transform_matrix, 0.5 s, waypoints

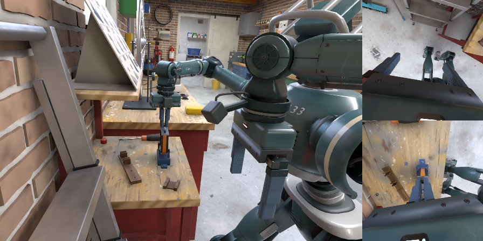R 426 -271 143, 0 0 -100, -98 -19 0, 8. L 320 266 227, 0 0 -100, 0 -100 0, 110. Base. Camera 491 575 444, -15 -94 -32, -99 13 6
right matrix: 0.189 -0.982 0.000 0.426 -0.982 -0.189 -0.001 -0.271 0.001 0.000 -1.000 0.143; gripper: 0.008
left matrix: 1.000 0.000 0.000 0.320 0.000 -1.000 0.000 0.266 0.000 0.000 -1.000 0.227; gripper: 0.110
base: 0.000 0.000 0.000

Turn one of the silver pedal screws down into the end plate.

right matrix: -0.346 -0.938 -0.001 0.426 -0.938 0.346 0.000 -0.271 0.001 0.001 -1.000 0.143; gripper: 0.023
